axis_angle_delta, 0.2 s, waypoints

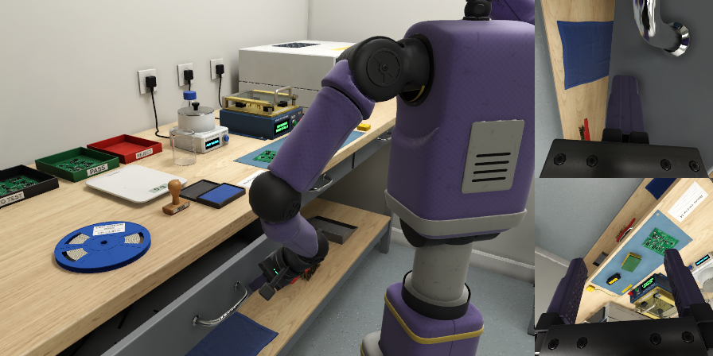R 323 31 626, 1 0 -100, 0 100 0, 68. L 177 314 31, 40 57 -72, 51 51 69, 0. Camera -594 454 603, 91 -19 -38, -21 -98 1

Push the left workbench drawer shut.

right position: 0.1 0.1 0.0
left position: 3.3 3.3 -0.2; rotation: 0.72 -0.70 0.00 6.4; gripper: 0.0
